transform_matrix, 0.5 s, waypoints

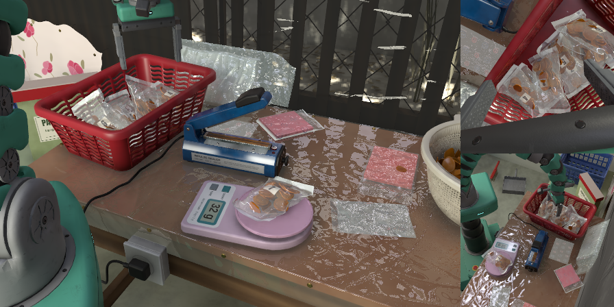R 326 448 217, 0 -1 -100, -100 -2 0, 110. Camera 178 -503 584, 27 79 -54, 94 -33 -1
matrix: 0.021 -1.000 -0.004 0.326 -1.000 -0.021 -0.009 0.448 0.009 0.004 -1.000 0.217; gripper: 0.110

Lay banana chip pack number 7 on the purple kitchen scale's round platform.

matrix: 0.037 -0.999 -0.001 0.326 -0.999 -0.037 -0.002 0.457 0.002 0.001 -1.000 0.215
